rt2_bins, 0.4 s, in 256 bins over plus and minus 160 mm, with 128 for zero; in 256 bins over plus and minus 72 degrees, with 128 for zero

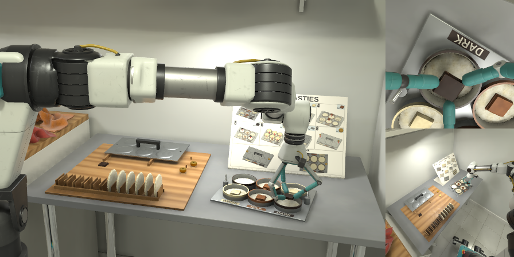R 334 -750 778, -1 1 -100, 45 89 0, 32, tips 0 -21 166, 21 11 167, -20 11 167. Base. Camera -831 -408 1421, 95 -4 -32, -3 -100 1

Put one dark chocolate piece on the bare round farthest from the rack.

0 128 128 127 128 128 128 230 128 128 128 128 129 129 128 128 128 128 128 128
